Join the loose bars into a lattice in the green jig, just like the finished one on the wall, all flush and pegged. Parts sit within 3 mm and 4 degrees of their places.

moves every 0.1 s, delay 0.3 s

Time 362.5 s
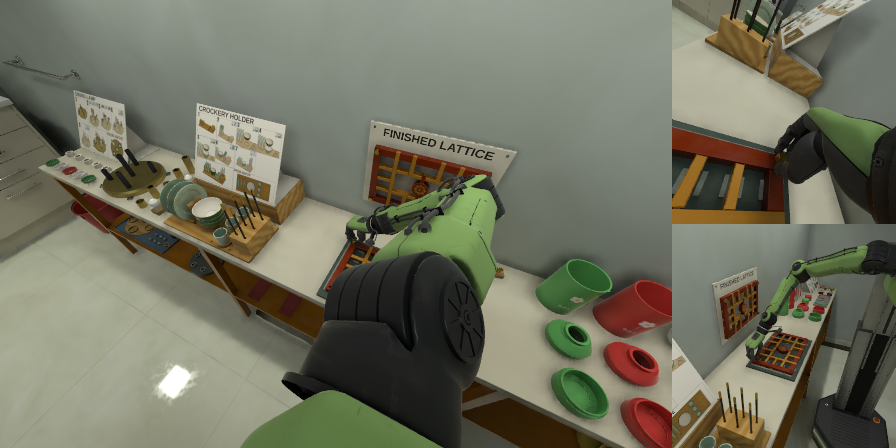C548 R516681395498600506430494571008t514535624i525561626m505555625r490536563e561579336 E435548

Rt501488501i500505500r500502503
Rt501489501m501505500r500502503
Rt501491501r500502502
hold
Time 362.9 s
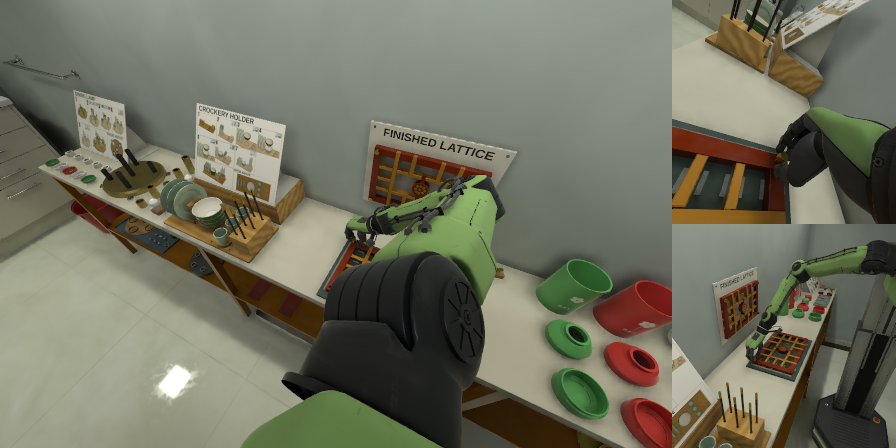C548 R516681394498600506430494571018t514531623i524565625m506562625r490537563e561580336 E435548

Rt500494501
Rt500496501
hold
Rt500498501
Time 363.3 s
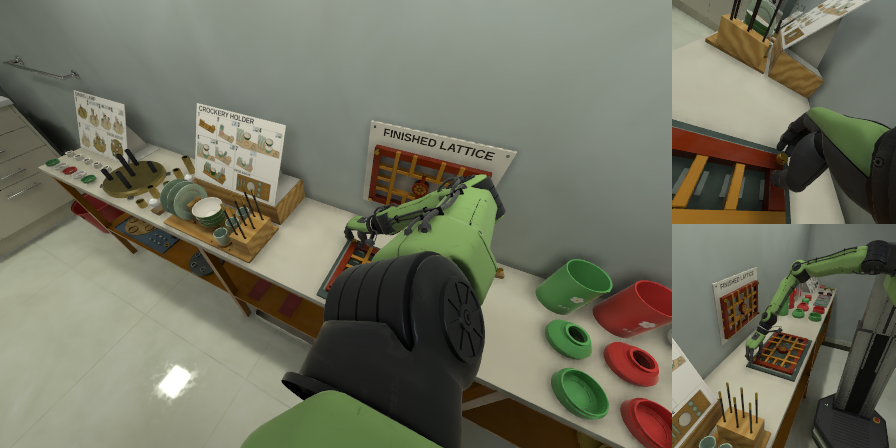C548 R516681394498600506430495571031t516522624i524568626m506567625r490540566e561579336 E435548

hold
R501498500t500499501e500499499
R500495500e501495499
R500494500t500502500e500495499
Rt500505499
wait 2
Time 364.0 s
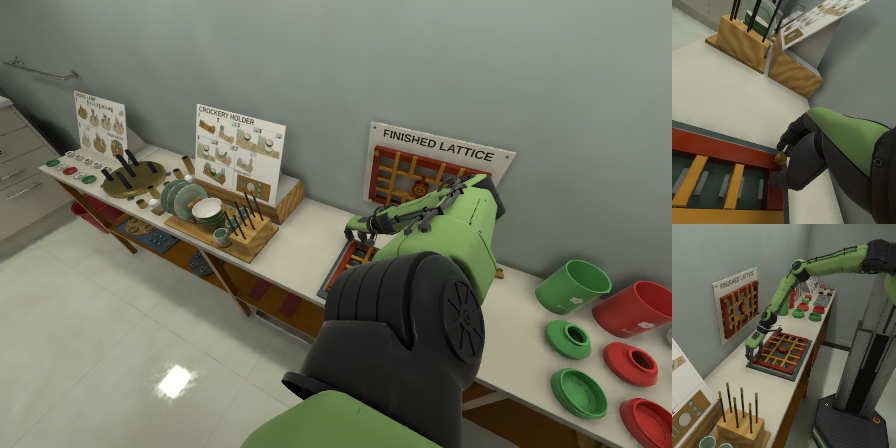C548 R516681394498600505430495571032t515521625i524568626m506567625r490540566e561579336 E435548

Rt500503500i500496500m500497500
Rt500505500i500493500m500495500
Rm500495500
Rt499505500i500493500m500495500
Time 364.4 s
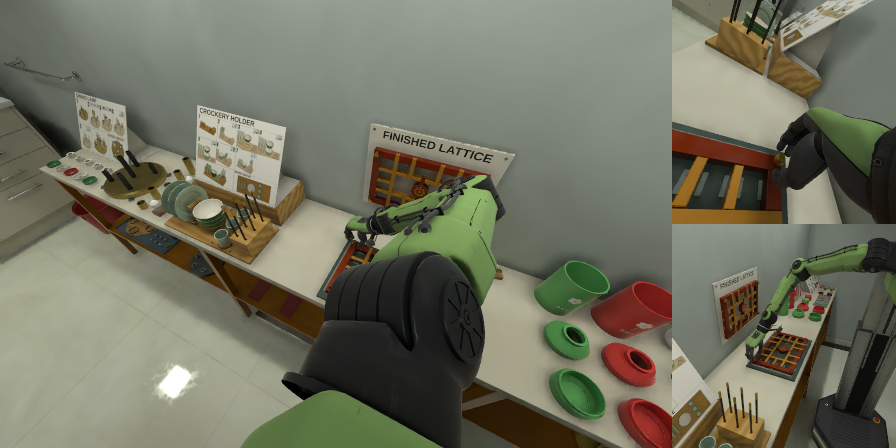C548 R516681394498600506430495571028t515525624i524568626m506567625r490540566e561580336 E435548

Rt499504500i500493500m500495500
Rt500505500i500493500m500495500
Rt500505500i500493499m500495500
Rt500500499i500498499m500494500
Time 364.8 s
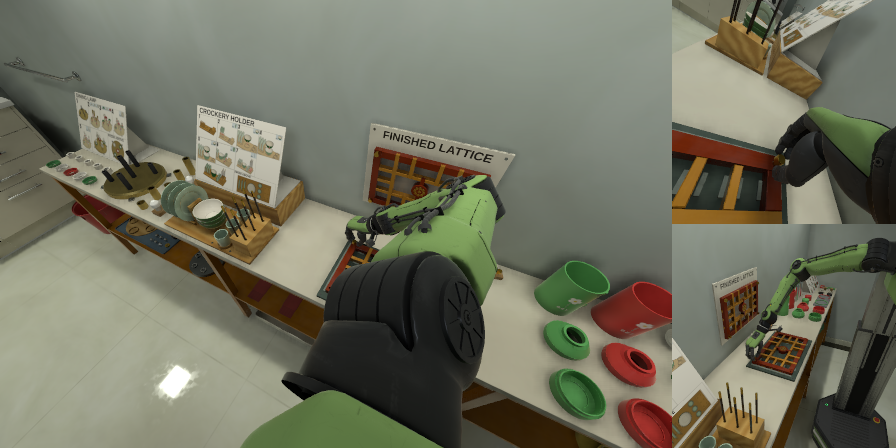C548 R516681394498600506430495571016t515530624i524561626m506562625r490540566e561580336 E435548

Rt501505498i499496498m500498498
Rt501511496i498495498m499497497r500500497
Rt501512497
Rr500500497
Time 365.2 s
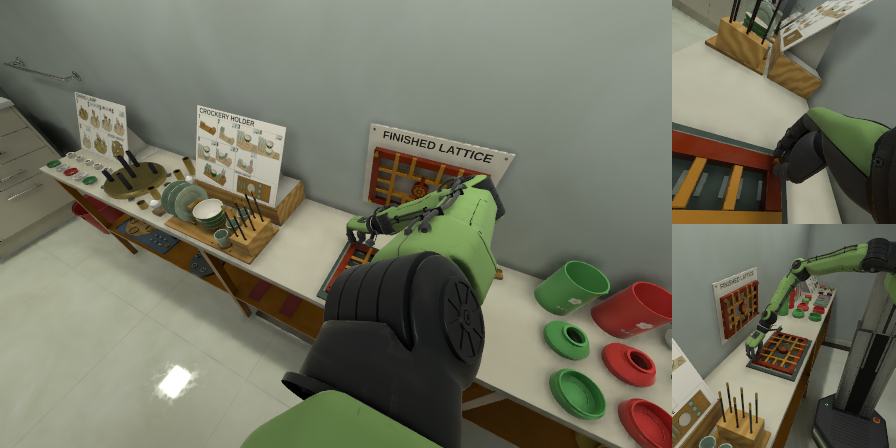C548 R516681394498600506430495571009t515532625i524555626m507557626r490540566e561579336 E435548

Rm500496498r500500497
Ri499494498m500495498r500500497
Rr500500497
Rr500498500
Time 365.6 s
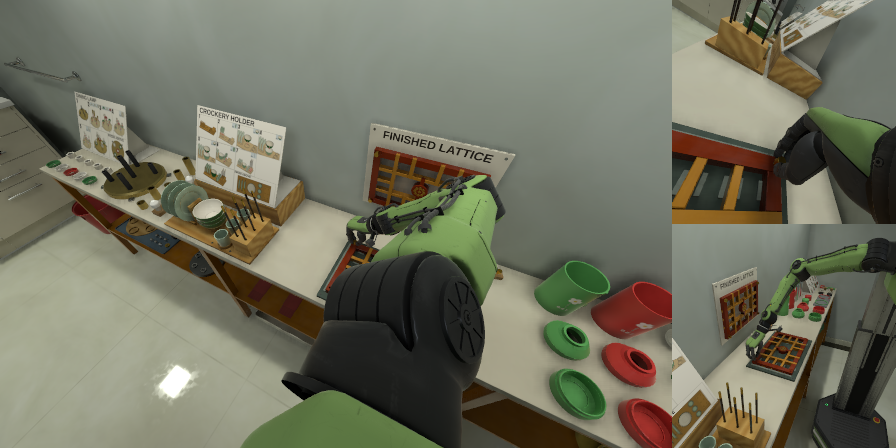C548 R516681394498600506430495571007t515534624i524555626m506558625r490540563e561580336 E435548

hold
hold
Rr500499501
Rr500499501
Rr500499501
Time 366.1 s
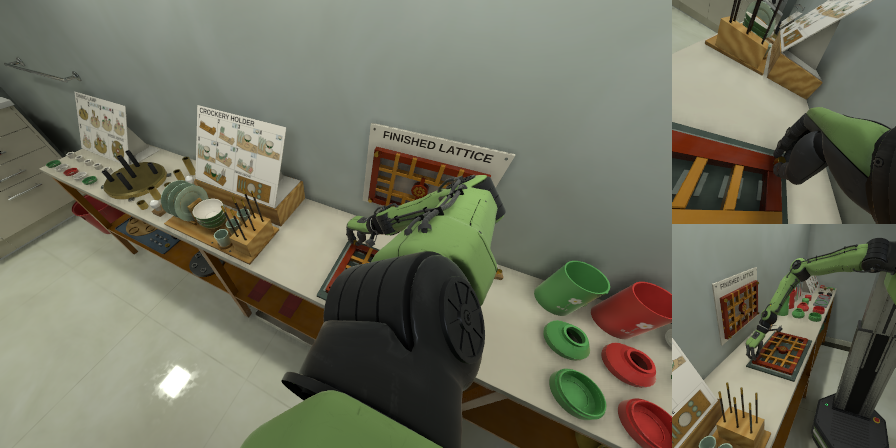C548 R516681394498600506430495571007t515534624i524555626m506557625r490538561e561580336 E435548

Rr500499501
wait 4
R501500500
R500500500
R499500499
R499500498
R500501498
R501500499
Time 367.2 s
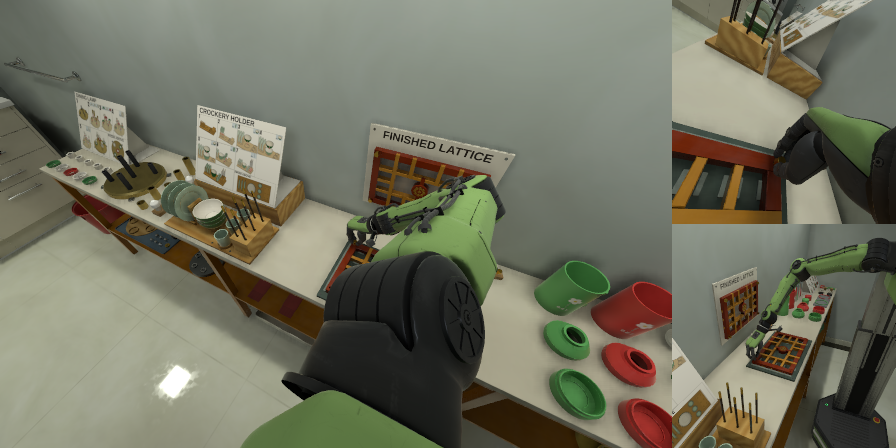C548 R516681394498600506430495571007t515534624i524555626m506557625r490537563e561580336 E435548

R502500500
hold
R501501501
R500501500
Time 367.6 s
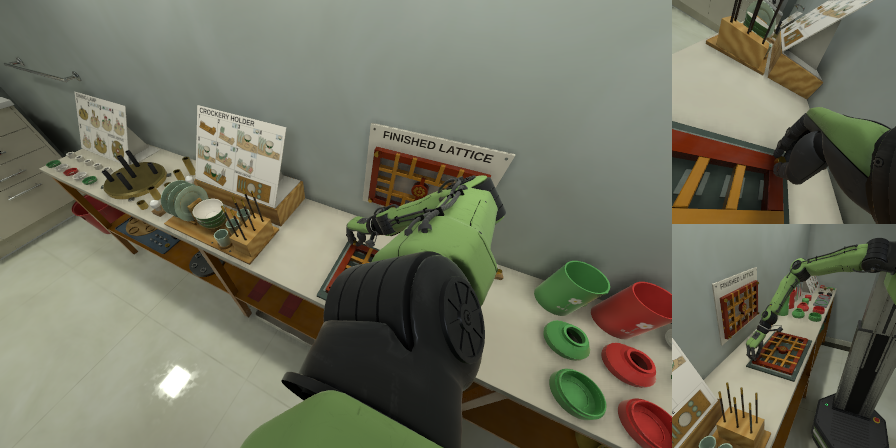C548 R516682394498600505430495571007t515534624i524555626m506557625r490537563e561580336 E435548

hold
R499500499500500500500
hold
hold
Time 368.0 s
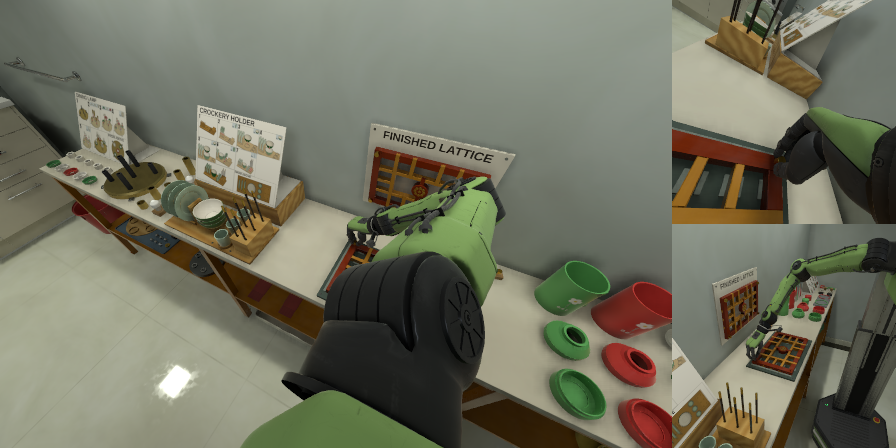C548 R516682394498600506430494571007t515534624i524555626m506557625r490537563e561580336 E435548

hold
R500501500
R500503500
R500504500
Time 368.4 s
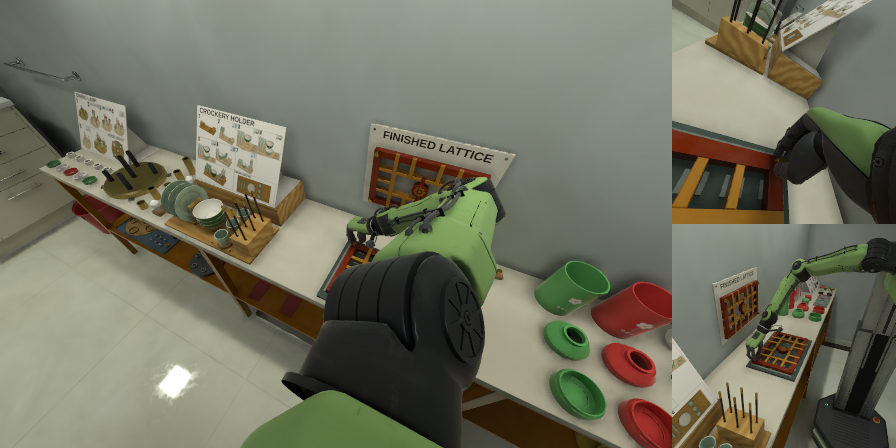C548 R516682394498600506430494571007t515534624i524555626m506557625r490537563e561580336 E435548

hold
hold
Rr500499501
Rt500504499i499497499m500498499
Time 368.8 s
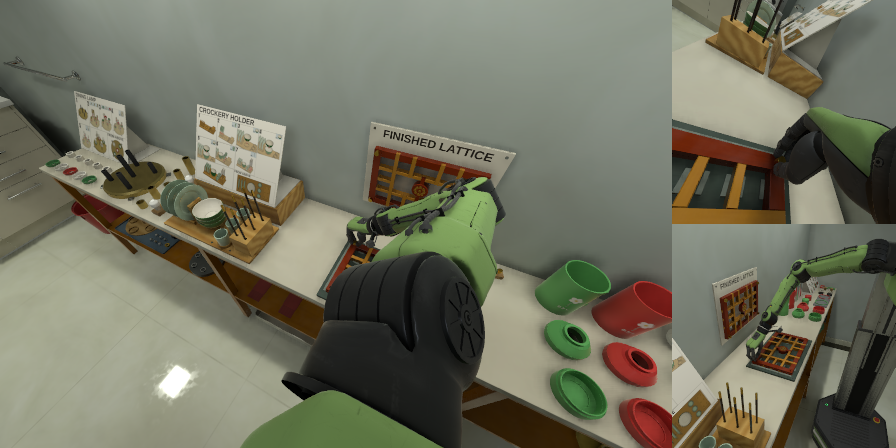C548 R516682394497600506430494571007t515534624i524555626m506557625r490537563e561580336 E435548

Rt500499500i500501500m500501500r500501500
Rt500498500i500502500m500502500r500501499
Rt500497500i500503500m500503500
Rt500496500i500504500m500504500
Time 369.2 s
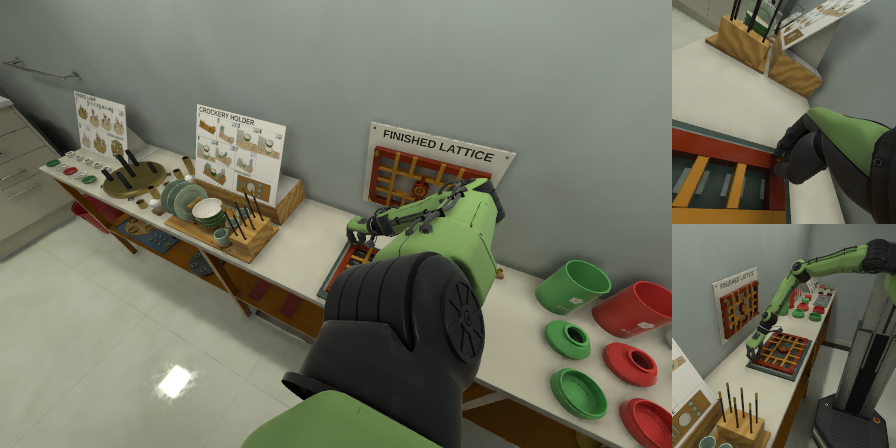C548 R516682394497600506430494571007t515534624i524555626m506558625r490536563e561581335 E435548

Rt500492500i501512499m500508500r500501501
Rt500495500i500511500r500502502
Rt500496500i499507500r500502503
Rr500502502
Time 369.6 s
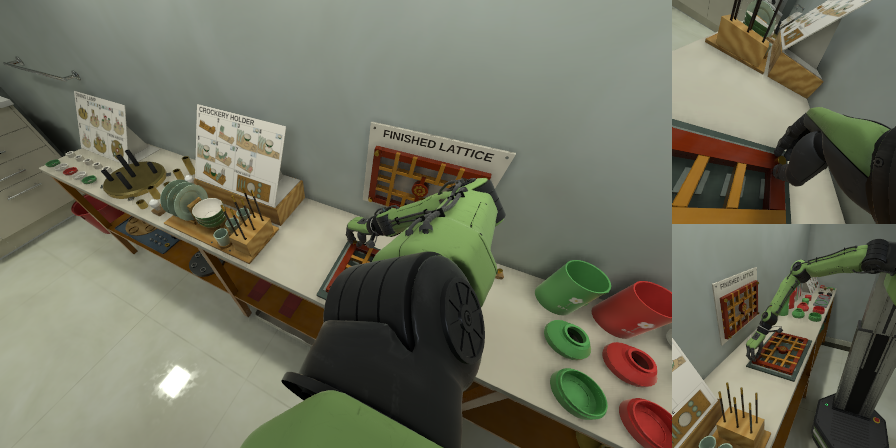C548 R516682394497600506430494571014t515531624i524558626m506561625r490537563e561581335 E435548

R500500500
Rr500501501
hold
hold
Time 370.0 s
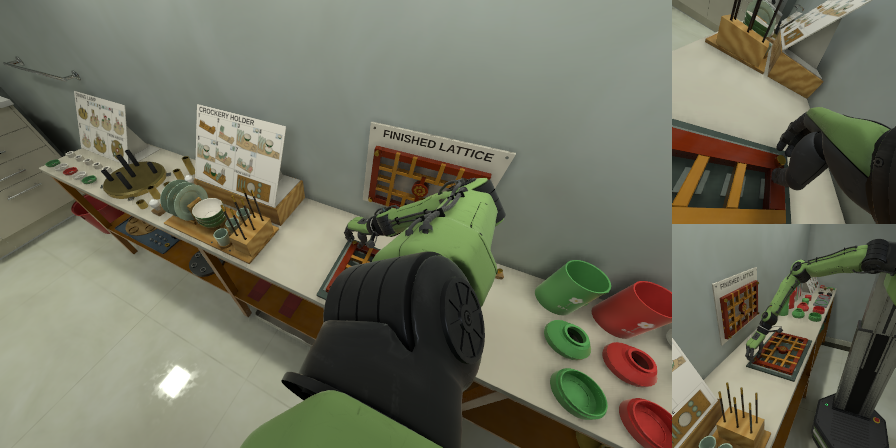C548 R516682394497600506430494571027t515526624i524568626m506568625r490539565e561581335 E435548

R500499500
R500494500e500494500
R499486500e500486500
R500478499e500478501
R500476499e500477500
R500480499e501482498
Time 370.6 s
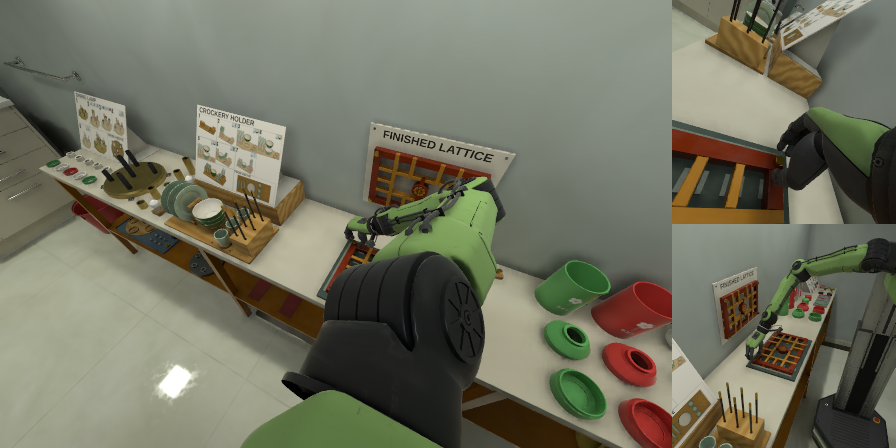C548 R516682394498600506430494571028t515525624i524568626m506568625r490540566e561581335 E435548

R500489499e501490498
hold
hold
hold
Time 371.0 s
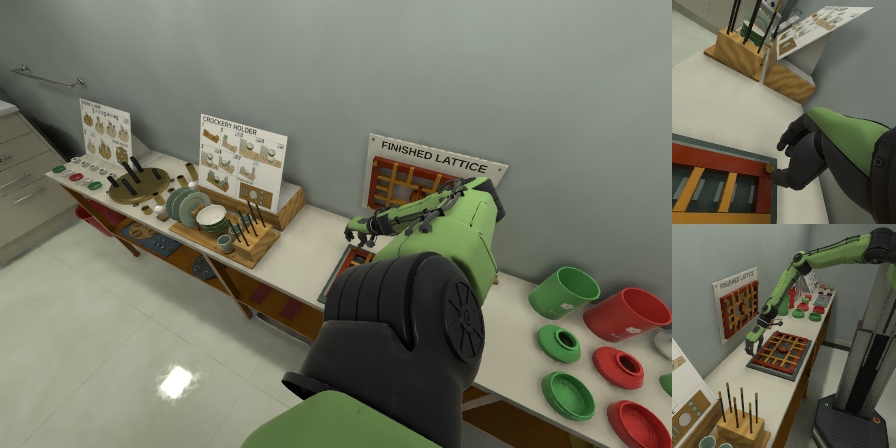C548 R516682394498600506430494571028t515525624i524568626m506568625r490540566e561581336 E435548

hold
hold
B497500500
B490500500
B480500500
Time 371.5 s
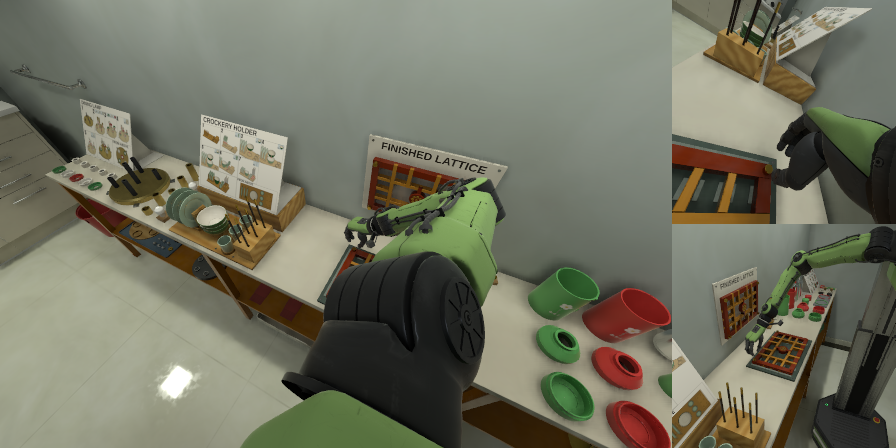C548 R516682394498600506430494571028t515525624i524568626m506568625r490540566e561580335 E435548

B469500499
B459500499
B450500499
B444500499
